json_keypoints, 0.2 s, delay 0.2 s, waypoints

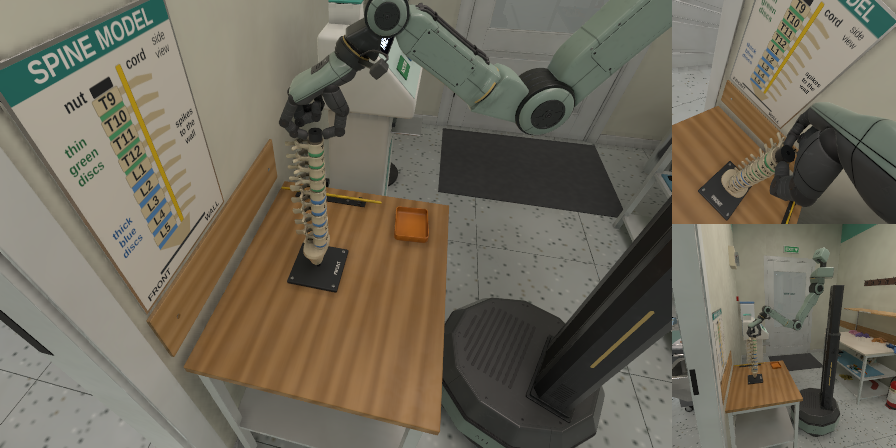R 593 391 417, 0 0 -100, 82 58 0, 14, tips 21 33 129, 24 79 131, 8 53 77, -13 51 67. Base. Camera 164 888 825, 43 -56 -71, -80 -60 -1
{"arm": {"points": [592.7, 391.0, 537.0, 579.2, 380.8, 417.0, 607.1, 400.7, 417.1], "thumb": [21.1, 32.7, 128.8], "index": [23.6, 78.9, 130.5], "middle": [8.4, 53.3, 76.7], "ring": [-13.5, 51.0, 67.4]}, "base": [0.0, 0.0, 0.000]}

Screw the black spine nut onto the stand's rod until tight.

{"arm": {"points": [595.1, 391.8, 536.5, 589.2, 375.9, 416.5, 599.7, 407.8, 416.5], "thumb": [21.1, 33.7, 128.8], "index": [23.6, 78.9, 130.4], "middle": [8.4, 52.4, 77.2], "ring": [-13.5, 50.2, 68.2]}, "base": [1.0, 0.0, 0.000]}
